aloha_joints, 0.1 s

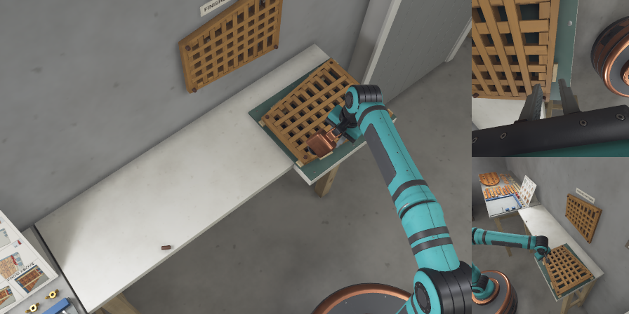R joints 34 1 100 12 78 -130, 589 -301 96, 13 15 -98, -99 -6 -14, 28. Camera 268 433 1419, 33 -32 -89, -70 -71 -1
[0.592, 0.010, 1.747, 0.207, 1.362, -2.274, 0.25]

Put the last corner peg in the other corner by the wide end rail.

[0.496, -0.038, 1.805, 0.279, 1.326, -2.104, 0.25]
